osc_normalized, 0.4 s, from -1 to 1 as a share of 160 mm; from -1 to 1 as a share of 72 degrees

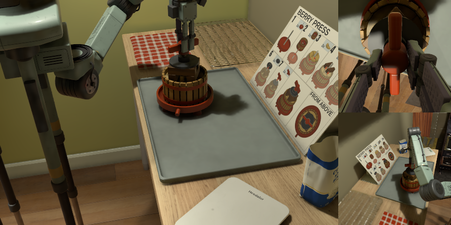R 586 -48 241, 0 0 -100, 29 -96 0, 34. Base. Camera 246 -1202 772, 20 81 -56, 96 -26 -4

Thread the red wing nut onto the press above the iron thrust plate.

[0.002, -0.001, -0.002, 0.000, 0.000, -0.230, 0.60, 0.000, 0.000, 0.000]
